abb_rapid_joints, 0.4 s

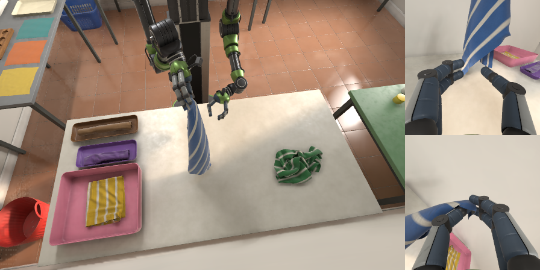R joints -16 20 131 7 -101 31, 646 -76 564, 99 5 -10, 11 -44 89, 0, tips 0 -5 145, 12 2 148, -12 2 147. L joints 2 -18 91 93 -70 -14, 482 61 190, 88 -47 -7, -47 -88 0, 30, tips 0 24 146, 12 -23 146, -12 -23 146. Torso joints 766. Base. Camera 1011 -73 1057, -44 5 -90, 15 99 -1
T_ROB_R: MoveAbsJ [-16.3,19.9,130.9,6.7,-101.2,30.9], vmax, fine, tool0;
T_ROB_R: g_MoveTo 0.0;
T_ROB_R: Set_thumb [0.0,-5.2,145.1];
T_ROB_R: Set_index [11.5,2.5,147.7];
T_ROB_R: Set_middle [-11.5,1.9,147.1];
T_ROB_L: MoveAbsJ [1.9,-18.0,91.3,92.9,-70.3,-14.3], vmax, fine, tool0;
T_ROB_L: g_MoveTo 30.3;
T_ROB_L: Set_thumb [0.0,24.2,145.8];
T_ROB_L: Set_index [11.5,-23.0,146.1];
T_ROB_L: Set_middle [-11.5,-23.4,146.2];
Set_torso [766.1];
Set_base [0.0,0.0,0.0];

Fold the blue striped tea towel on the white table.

T_ROB_R: MoveAbsJ [-12.9,20.8,131.5,19.8,-98.6,45.4], vmax, fine, tool0;
T_ROB_R: Set_thumb [0.0,12.6,136.3];
T_ROB_R: Set_index [11.5,-12.6,140.2];
T_ROB_R: Set_middle [-11.5,-12.7,139.6];
T_ROB_L: g_MoveTo 30.6;
T_ROB_L: Set_thumb [0.0,24.5,145.0];
T_ROB_L: Set_index [11.5,-22.5,146.3];
T_ROB_L: Set_middle [-11.5,-23.8,146.2];
